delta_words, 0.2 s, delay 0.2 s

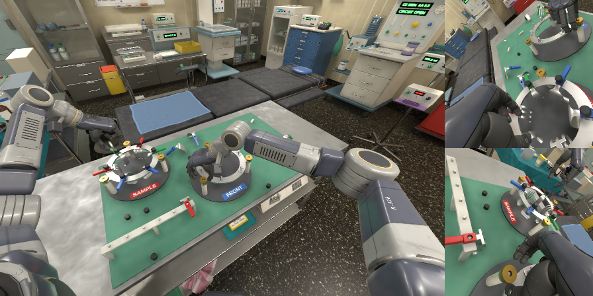R -74 496 376, 0 100 0, -96 0 27, 40, tips 15 19 124, 23 74 125, 6 74 125, -10 40 66, -21 39 59. L -409 426 469, 0 100 0, -82 0 -57, 17, tips 15 -24 124, 15 -70 126, 7 -43 75, -10 -40 66, -21 -39 60. Base. Camera 605, 0 68 73, 100 0 0

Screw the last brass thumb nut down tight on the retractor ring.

R right 3 near 9 tipaway 0t500500500i500500500r500500500l500500500 L right 0 close 1t500500500i500500500m500500500r499500500l500500500 B500500500
